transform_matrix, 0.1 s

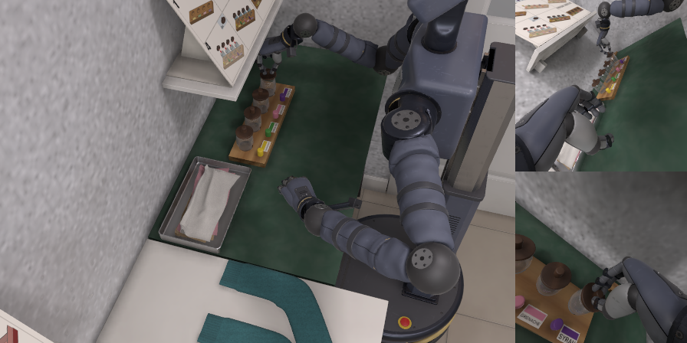R 556 -218 129, 8 1 -100, 99 9 8, 7, tips 15 34 124, 24 55 125, 7 58 125, -10 43 56, -22 42 51. L 299 269 157, 21 -27 -94, -57 74 -35, 40, tips 15 -19 124, 21 -74 125, 4 -74 126, -13 -75 122, -28 -77 110. Base. Camera 67 1087 1372, 24 -57 -79, -94 -33 -5
right matrix: -0.090 0.993 0.075 0.556 0.996 0.089 0.005 -0.218 -0.002 0.075 -0.997 0.129; gripper: 0.007; thumb: 0.015 0.034 0.124; index: 0.024 0.055 0.125; middle: 0.007 0.058 0.125; ring: -0.010 0.043 0.056; little: -0.022 0.042 0.051
left matrix: -0.793 -0.572 0.211 0.299 -0.610 0.744 -0.274 0.269 0.000 -0.346 -0.938 0.157; gripper: 0.040; thumb: 0.015 -0.019 0.124; index: 0.021 -0.074 0.125; middle: 0.004 -0.074 0.126; ring: -0.013 -0.075 0.122; little: -0.028 -0.077 0.110
base: 0.000 0.000 0.000

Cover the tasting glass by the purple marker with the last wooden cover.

right matrix: -0.089 0.993 0.075 0.556 0.996 0.089 0.006 -0.218 -0.001 0.075 -0.997 0.128; gripper: 0.000; thumb: 0.016 0.048 0.119; index: 0.022 0.049 0.123; middle: 0.006 0.049 0.121; ring: -0.010 0.044 0.055; little: -0.021 0.042 0.051
left thumb: 0.015 -0.020 0.124; middle: 0.004 -0.074 0.125; little: -0.027 -0.076 0.109
